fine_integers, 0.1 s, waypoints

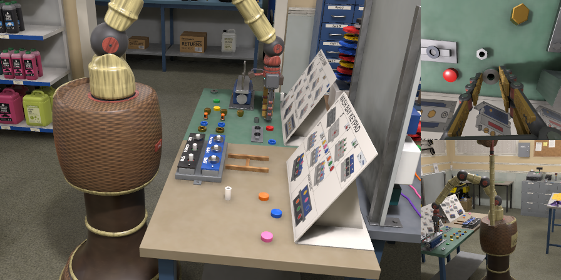R 567 308 853, 0 0 -100, -27 96 0, 34. Base. Camera 736 -1305 1498, -22 87 -43, 97 26 2
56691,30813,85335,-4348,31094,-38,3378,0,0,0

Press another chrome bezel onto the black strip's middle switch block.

56109,29647,90148,-4362,31120,-43,140,73,4,4
